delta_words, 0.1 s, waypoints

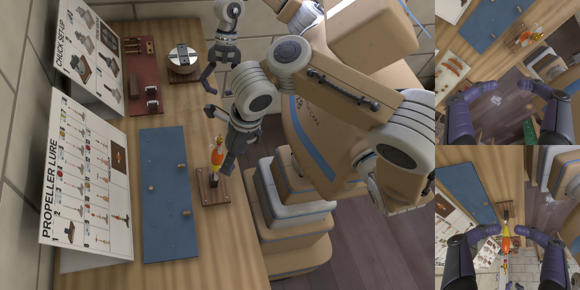R 66 727 643, -1 87 -50, 100 -1 -4, 20, tips 0 -18 130, 0 19 131. L 89 631 367, 1 100 0, 49 0 87, 31, tips 0 24 130, 0 -23 131. Base. Camera 944, 6 84 54, 100 -8 0

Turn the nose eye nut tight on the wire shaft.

done
